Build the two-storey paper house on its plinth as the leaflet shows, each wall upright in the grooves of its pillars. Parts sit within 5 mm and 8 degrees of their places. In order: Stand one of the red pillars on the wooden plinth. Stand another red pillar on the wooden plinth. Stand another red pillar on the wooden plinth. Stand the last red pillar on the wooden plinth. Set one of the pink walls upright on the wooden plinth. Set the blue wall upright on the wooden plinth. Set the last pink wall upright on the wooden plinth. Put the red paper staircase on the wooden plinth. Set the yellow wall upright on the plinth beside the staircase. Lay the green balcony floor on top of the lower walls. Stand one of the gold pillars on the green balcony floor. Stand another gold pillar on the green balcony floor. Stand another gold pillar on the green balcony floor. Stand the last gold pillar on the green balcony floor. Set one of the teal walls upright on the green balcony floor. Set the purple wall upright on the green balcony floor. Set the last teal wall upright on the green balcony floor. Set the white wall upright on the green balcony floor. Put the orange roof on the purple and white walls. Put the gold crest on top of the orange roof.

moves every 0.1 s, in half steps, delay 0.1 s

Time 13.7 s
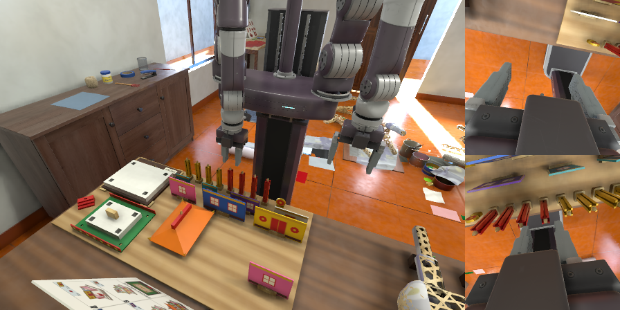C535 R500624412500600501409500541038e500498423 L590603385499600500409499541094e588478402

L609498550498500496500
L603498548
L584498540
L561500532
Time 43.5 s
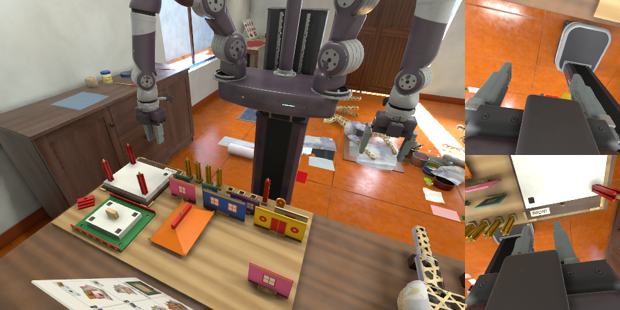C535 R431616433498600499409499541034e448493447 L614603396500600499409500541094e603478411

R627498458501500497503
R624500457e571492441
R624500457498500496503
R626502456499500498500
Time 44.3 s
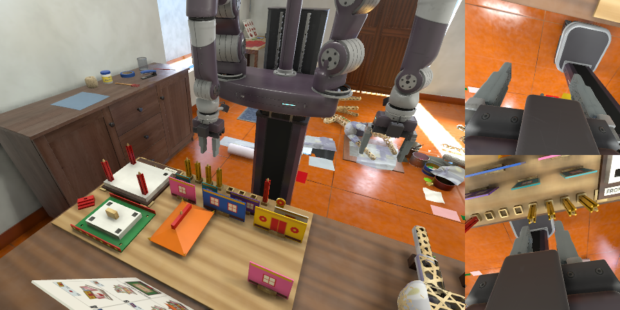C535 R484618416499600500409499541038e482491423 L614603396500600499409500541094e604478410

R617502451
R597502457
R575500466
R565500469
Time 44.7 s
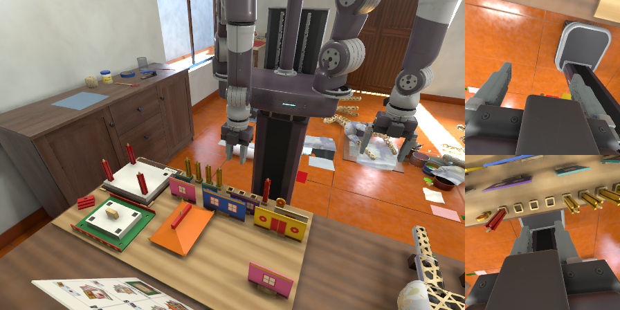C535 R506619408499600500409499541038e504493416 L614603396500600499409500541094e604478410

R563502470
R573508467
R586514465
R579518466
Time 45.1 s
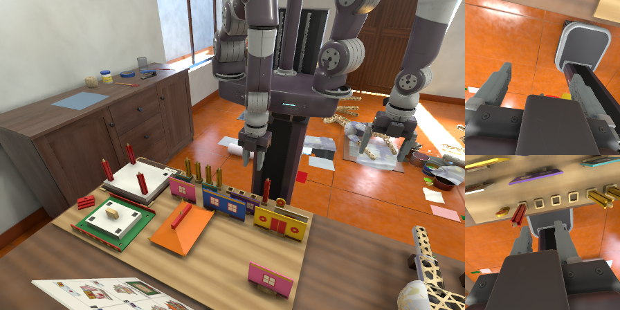C535 R520622402501600499409501541038e515495414 L614603396500600499409500541094e604478410

R561522473
R535522489
R514512497
hold
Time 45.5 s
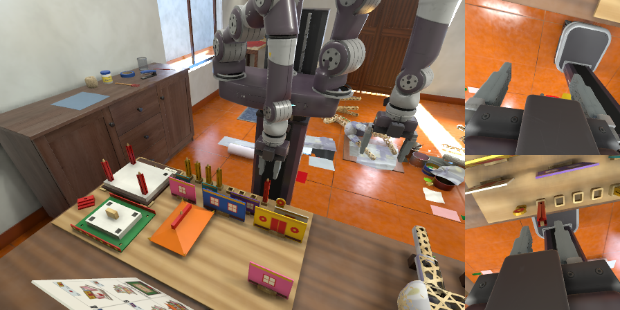C535 R532626398500600500409500541038e525501413 L614603396500600499409500541094e604478410

hold
hold
R498520501
R498542501
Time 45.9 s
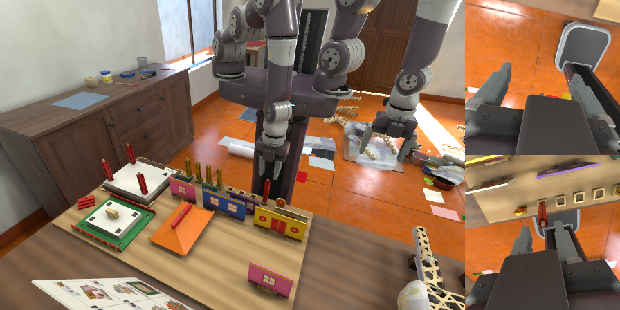C535 R532626397500600499409500541038e525501413 L614603396500600499409500541094e604478410

R496552502
R498546501
R499530503
hold
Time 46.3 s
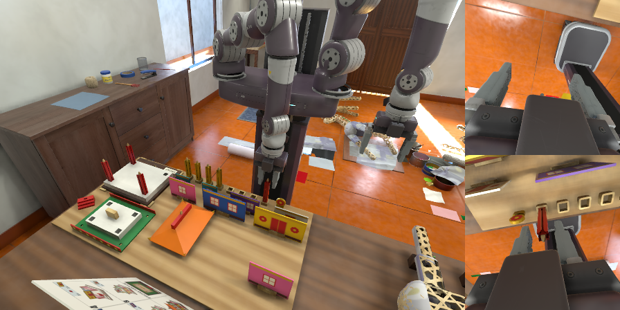C535 R531637397500600500409500541038e526510409 L614603396500600499409500541094e604478410

hold
hold
hold
R498500501500498500462
hold
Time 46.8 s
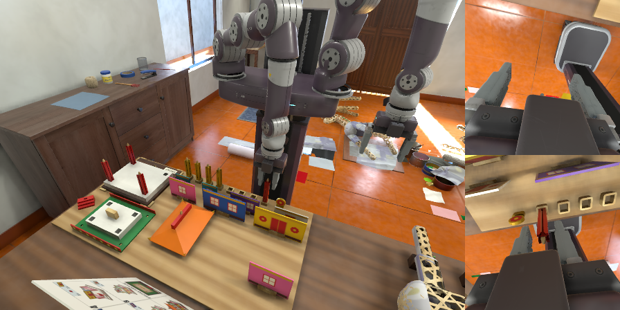C535 R532638398500600499409500541038e527511408 L614603396500600499409500541094e604478410

hold
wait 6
R497498504
hold
hold
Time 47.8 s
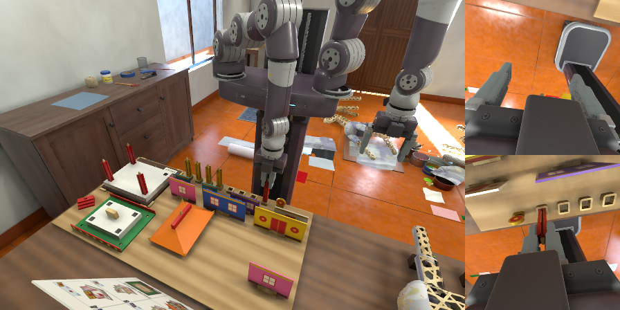C535 R531638398500600499409500541015e527511408 L614603396500600499409500541094e604478410

hold
R499470503
R499440503
R491410505
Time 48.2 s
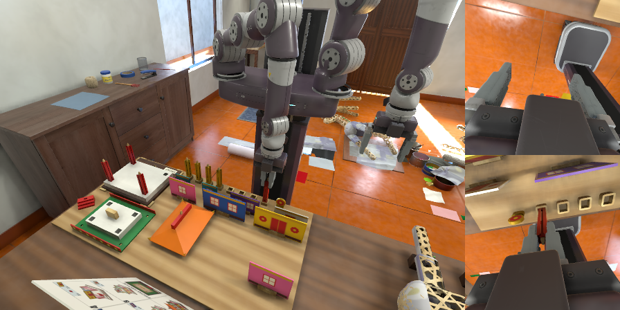C535 R531635398500600499409500541015e526509409 L614603396500600500409500541094e604478410

R474392511
R439402522
R406428532
R385450539
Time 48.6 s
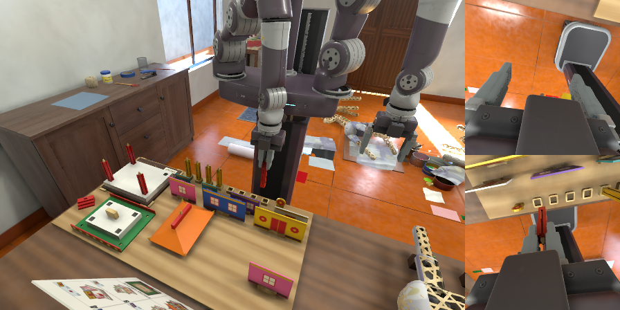C535 R525616400500600499409501540015e519491417 L614603396500600499409500541094e604478410

R379466540e411464528
R375476542
R374480544
R374486544
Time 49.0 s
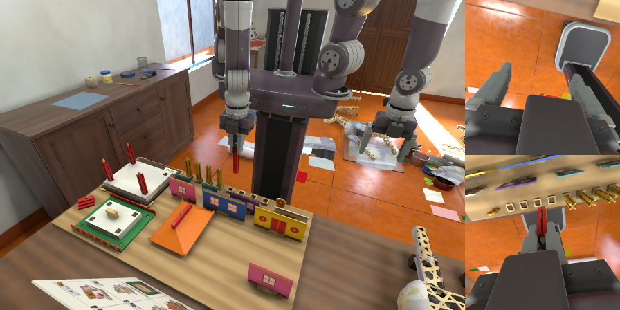C535 R501608407501600499409501540015e499482423 L614603396500600499409500541094e603479411

R374492544501502502500
R373496542
R373498541
R373504541
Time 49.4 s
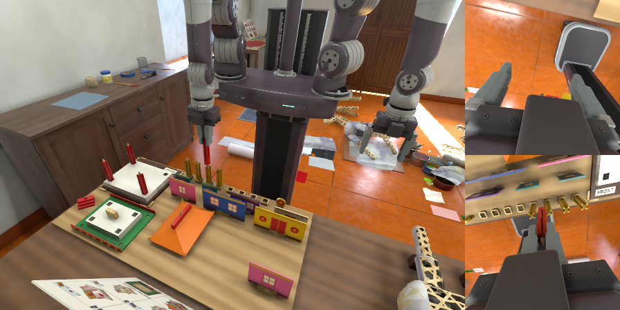C535 R474606416500600499409500541015e479480429 L614603396500600499409500541094e603479411

R371510542
R373522542
R381536541
R405562533
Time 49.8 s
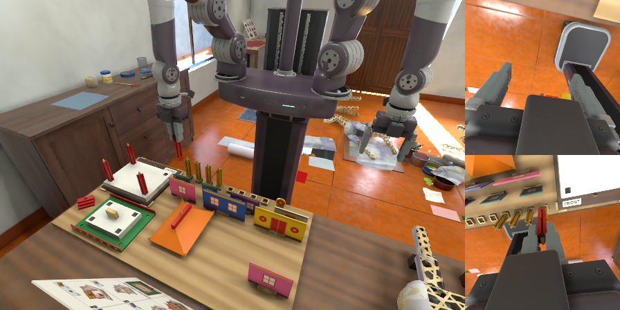C535 R448609424501600499409501541015e459483437 L614603396500600499409500541094e603479411

R431584524
R464580514
R488560506
R499530503
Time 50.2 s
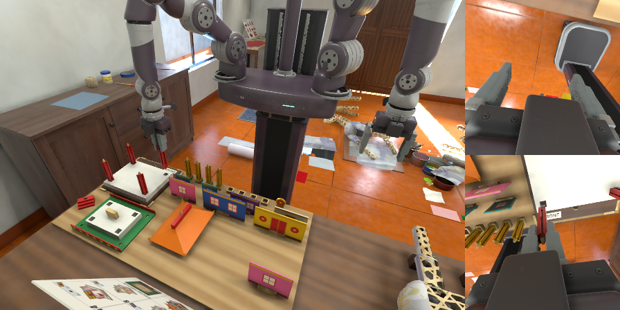C535 R433624429500600500409500541015e443498437 L614603396500600499409500541094e603479411

R501508502
hold
hold
hold
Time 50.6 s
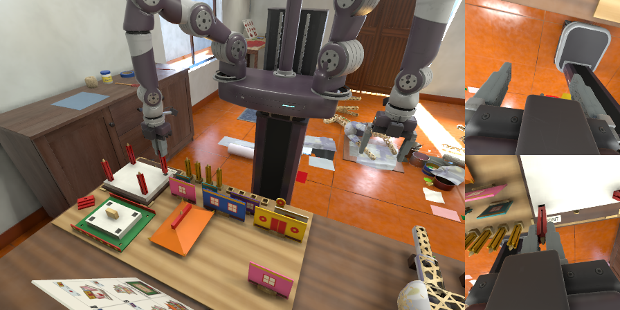C535 R432628429499600500409500541015e441501436 L614603396500600499409500541094e603479411

R500502500
R502506499
R502508499
R500510500
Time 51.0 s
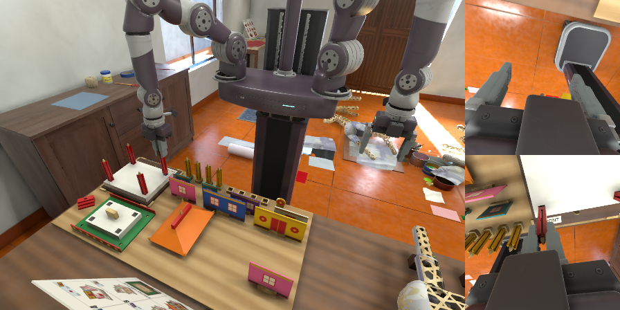C535 R432629429499600500409500541015e441502436 L614603396500600499409500541094e603479411

R501510502
R501510502
R501510502
R501512502
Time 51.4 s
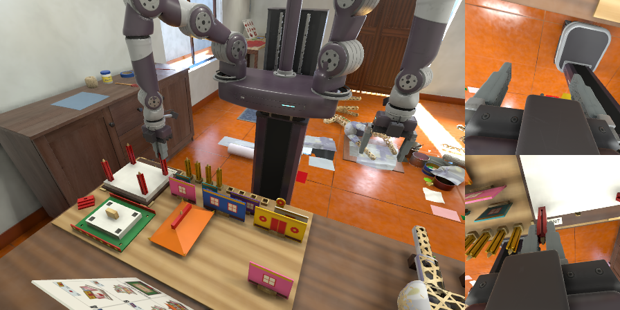C535 R432631429499600500409500541015e440505435 L614603396500600499409500541094e603479411

R501510502
R501512502
R501510502
R501508502
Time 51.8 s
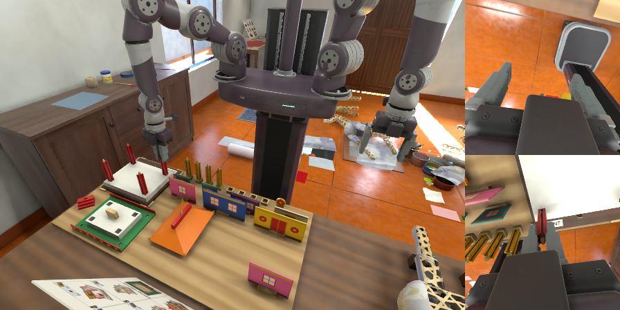C535 R432634429499600500409500541015e439507434 L614603396500600499409500541094e603479411

hold
R501502502500500500519
hold
hold
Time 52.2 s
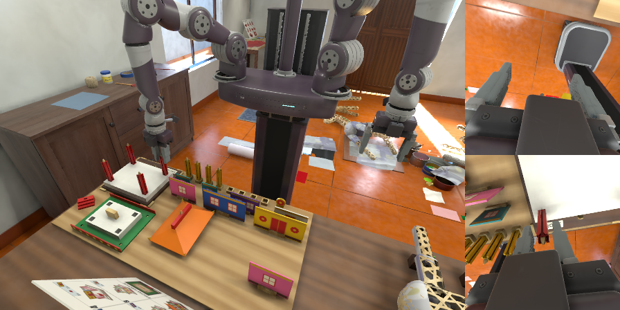C535 R432635429499600500409500541034e439508434 L614603396500600499409500541094e603479411

hold
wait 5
R502498499
hold
R501498502
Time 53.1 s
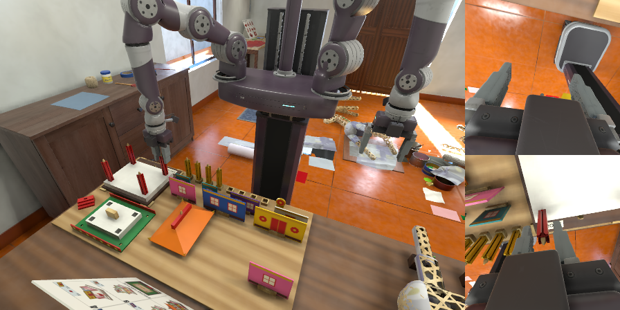C535 R433635429499600500409500541034e439508434 L614603396500600499409500541094e603479411

hold
R501494502
R501476502
R502454499500498500500
R508430494500488500500
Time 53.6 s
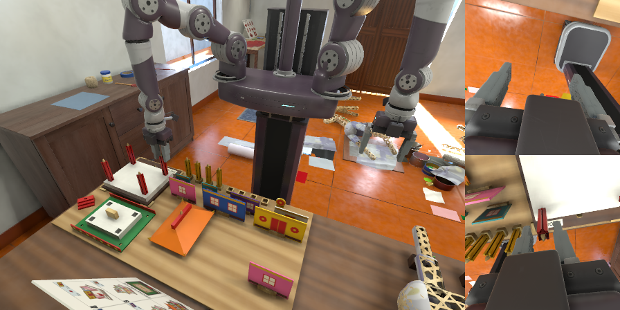C535 R432631429499600500409500541034e440506434 L614603396500600499409500541094e603479411

R515420486500472500500
R523440475500456500500
R528470468501444497497
R531494464501438497500
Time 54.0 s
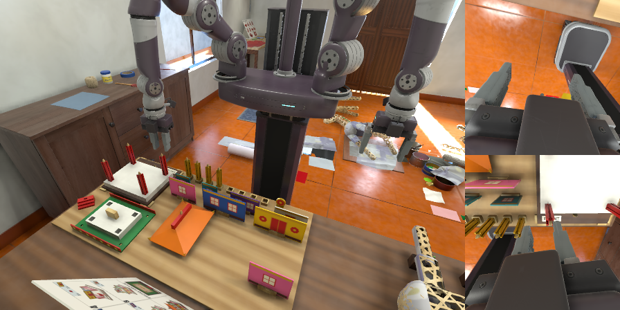C535 R437618424500600500401500513031e449493435 L614603396500600499409500541094e603479411

R528504463500438500497
R528510463500438500500
R530514462498438501500
R531520464497438499500
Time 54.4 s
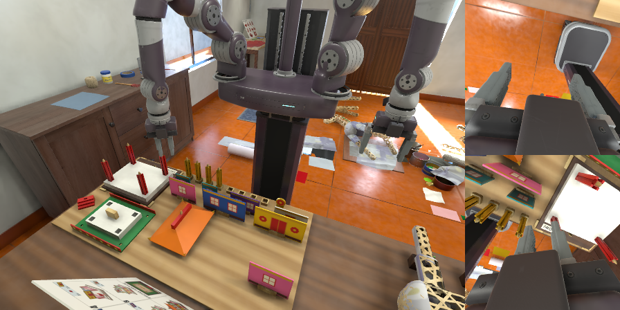C535 R443620415499600500406499467028e454495428 L614603396500600499409500541094e603478411

R529522465500440500500
R529526465500440500500
R531530464500438500497
R530534467497440499497
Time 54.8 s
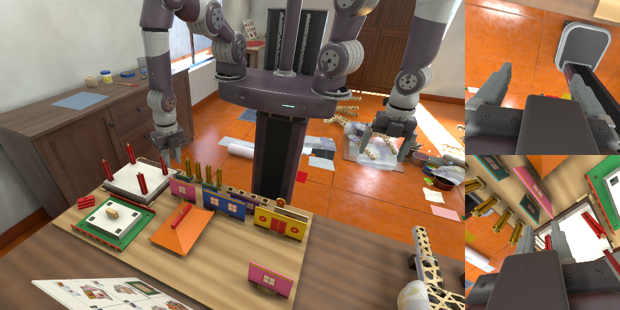C535 R449625408500600500426500433028e457499422 L614603396500600499409500541094e603478411

R528534468497444499500
R521534476498456501500
R514530484500472500500
R506518495500486500500
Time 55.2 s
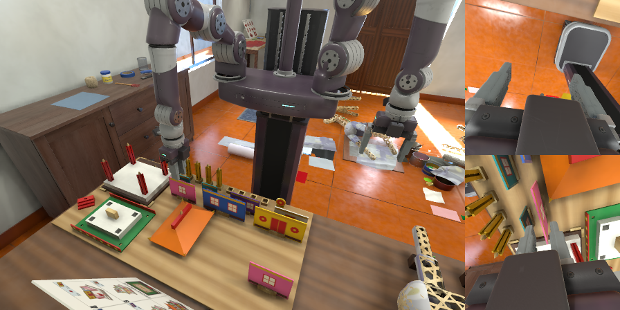C535 R454633402500600500455500410025e461506415 L614603396500600499409500541094e603478411

R502504499
hold
hold
hold
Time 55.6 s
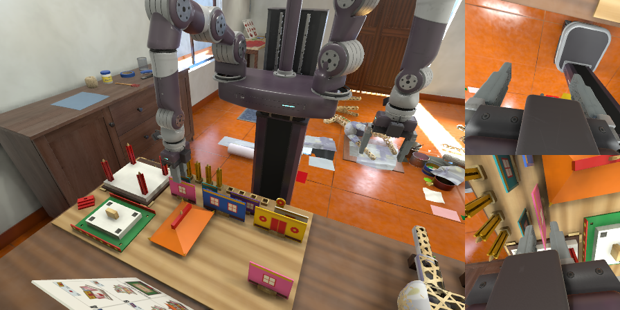C535 R455634401500600500459500409025e462508414 L614603396500600499409500541094e603478411

hold
R499516503
R499532503
R501540502
R501534502
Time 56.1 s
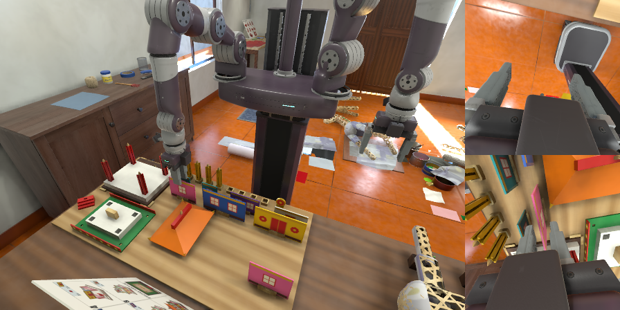C535 R455639401500600500459500409025e460514412 L614603396500600499409500541094e603479411

R500520500
R501508502
hold
R499498503
